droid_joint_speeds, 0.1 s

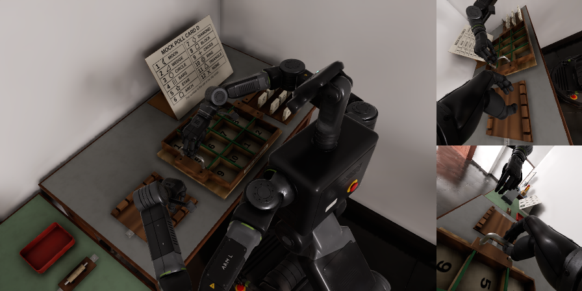R joints 86 13 -88 87 116 -43 -43, 408 166 130, -6 31 -95, -19 93 32, 7, tips 15 35 124, 24 57 125, 6 57 125, -10 43 56, -22 42 51. L joints 103 113 -89 134 116 -68 -38, 256 348 164, 0 0 -100, -54 84 0, 30, tips 15 -25 124, 24 -70 125, 7 -69 125, -10 -41 66, -22 -39 60. Torso joints 253. Base. Camera -261 634 1150, 48 -42 -77, -66 -75 1

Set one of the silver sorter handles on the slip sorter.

[0.00, 0.00, 0.00, 0.00, 0.00, 0.00, 0.00, 1.00, 0.000, 0.000, 0.000, 0.000, 0.000, 0.000, 0.000, 0.000, 0.000, 0.000, 0.000, 0.000, 0.000, 0.000, 0.000, 0.00, 0.00, 0.00, 0.00, 0.00, 0.00, -0.01, 0.69, 0.000, 0.000, 0.000, 0.000, 0.000, 0.000, 0.000, 0.000, 0.000, 0.000, 0.000, 0.000, 0.000, 0.000, 0.000, 0.001, 0.000, 0.000, 0.00]
